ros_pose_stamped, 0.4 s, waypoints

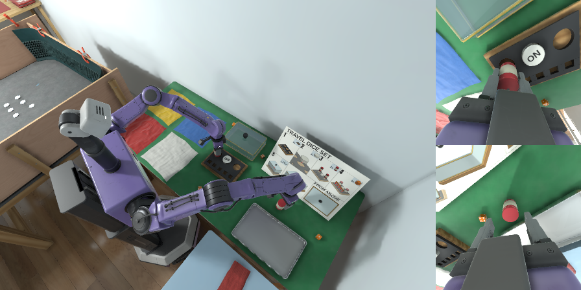R 614 -453 97, 0 0 -100, -18 -98 0, 68. L 525 -24 79, -1 0 -100, -39 -92 1, 39. Base. Camera 198 -580 1146, 28 46 -84, 82 -57 -4
right_pose: {position: {x: 0.6137, y: -0.4528, z: 0.0966}, orientation: {x: -0.996, y: 0.089, z: 0.000, w: 0.002}}
right_gripper: {position: 0.0682}
left_pose: {position: {x: 0.5250, y: -0.0242, z: 0.0793}, orientation: {x: 0.980, y: -0.197, z: -0.007, w: 0.001}}
left_gripper: {position: 0.0393}
base: {forward: 0.0000, left: 0.0000, turn_left: 0.000}

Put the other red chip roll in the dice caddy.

right_pose: {position: {x: 0.6139, y: -0.4569, z: 0.0964}, orientation: {x: -0.996, y: 0.091, z: -0.003, w: -0.002}}
left_pose: {position: {x: 0.5274, y: -0.0230, z: 0.0786}, orientation: {x: 0.981, y: -0.195, z: -0.007, w: 0.001}}
left_gripper: {position: 0.0337}
base: {forward: 0.0004, left: 0.0000, turn_left: 0.000}
